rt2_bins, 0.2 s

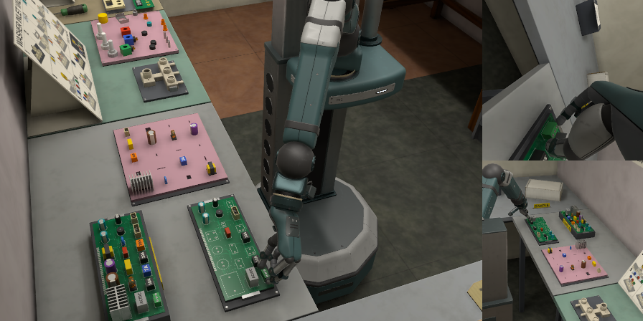R 598 -415 38, -3 -53 -85, 100 -1 -2, 13, tips 14 27 124, 17 66 125, 7 45 63. Base. Camera 1174 -665 909, -70 24 -67, 33 95 0

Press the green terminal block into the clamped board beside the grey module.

0 121 127 150 129 128 124 216 128 128 128 127 128 128 128 127 131 128 128 128
